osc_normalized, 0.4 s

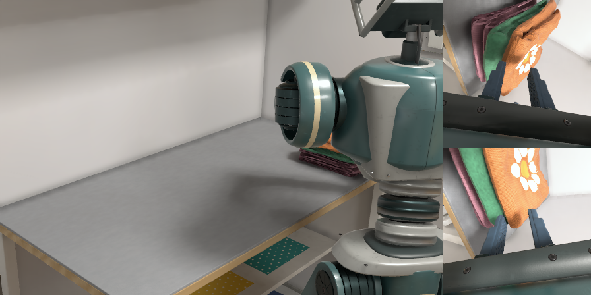R 528 -224 906, 62 62 -49, 38 31 87, 34. L 452 -126 904, 86 20 -47, 39 32 86, 34. Base. Camera -1133 614 1545, 91 -17 -37, -17 -98 4

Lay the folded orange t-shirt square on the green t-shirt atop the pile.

[-0.017, -0.003, 0.099, -0.031, 0.049, -0.002, 0.28, -0.041, 0.015, 0.098, -0.030, 0.042, -0.004, 0.28, 0.000, 0.000, 0.000]
